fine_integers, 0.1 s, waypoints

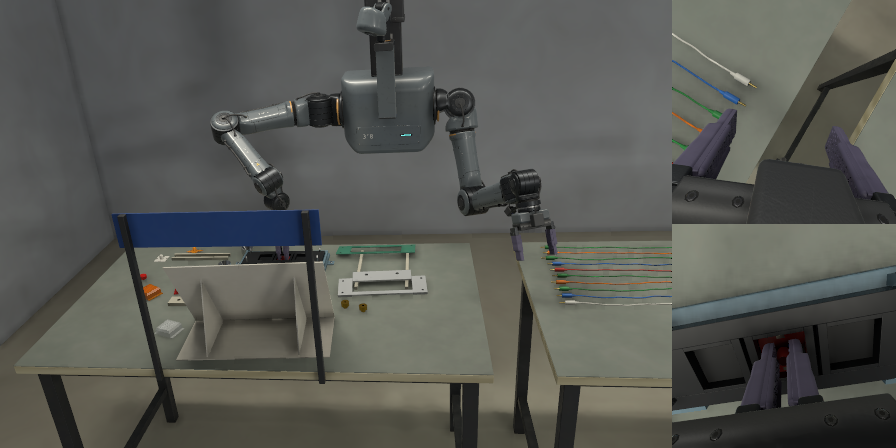R 321 -372 31, 0 0 -100, 0 -100 0, 13. L 553 435 150, 39 15 -91, 34 -94 0, 94. Base. Camera 2129 103 958, -90 -14 -40, -12 99 -7
32062,-37152,3127,31402,-20,33,1280,55316,43453,14979,-29497,-5233,-6492,9400,0,0,0

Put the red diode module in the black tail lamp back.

32133,-37105,3137,31289,-22,-138,2680,55342,43467,15057,-29501,-5150,-6386,9400,-2,-1,0
